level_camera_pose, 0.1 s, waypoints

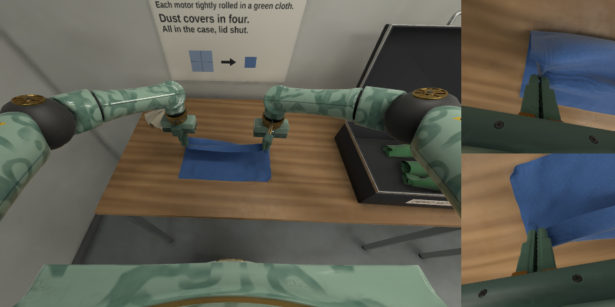R 133 524 408, -1 100 -4, -100 -1 6, 2. L -179 528 431, -1 100 -5, 100 1 -6, 2. Base. Head 0 54. Camera 626, 0 81 58, 100 0 0
R533631352499600496400499506002 L455632358499600495600501494002 B500500500 E500500

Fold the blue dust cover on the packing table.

R532639344499600496400499506003 L454640350499600495600501494002
